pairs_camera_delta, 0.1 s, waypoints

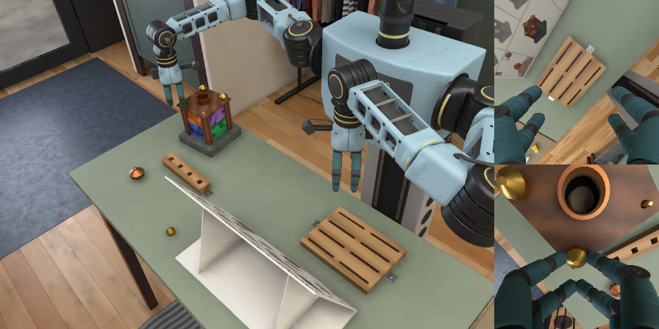R -221 -198 1330, 8 74 67, 20 65 -74, 18, tips 18 -17 130, 19 17 131, -19 5 127, -19 -7 127. L 211 11 913, 10 73 67, 18 -68 71, 79, tips 19 48 131, 19 -48 131, -19 -48 131, -19 48 131. Base. Camera 895, -10 -73 -67

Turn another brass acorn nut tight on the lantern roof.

R: position x=+5 y=-12 z=+11 rotation rx=+5.6 ry=+40.8 rz=+37.4 grip=-14 thumb thumb_x=+0 thumb_y=+14 thumb_z=-5 index index_x=+0 index_y=-23 index_z=-10 middle middle_x=+0 middle_y=-9 middle_z=-5 ring ring_x=+0 ring_y=+9 ring_z=-5 | L: position x=+0 y=+1 z=-1 rotation rx=-0.2 ry=+0.3 rz=-0.7 grip=-1 thumb thumb_x=+0 thumb_y=+0 thumb_z=+0 index index_x=+0 index_y=+0 index_z=+0 middle middle_x=+0 middle_y=-1 middle_z=+0 ring ring_x=+0 ring_y=+1 ring_z=+0 | base forward=+0 left=+0 turn_left=+0.0
